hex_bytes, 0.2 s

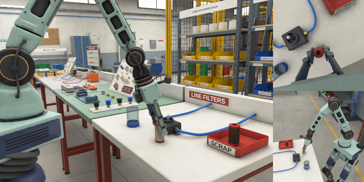R 79 288 781, 30 95 9, 30 -1 -95, 34. Base. Camera 339, -1 18 98, 100 3 0

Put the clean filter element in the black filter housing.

83F7FB72A80D8007D8C94800800800
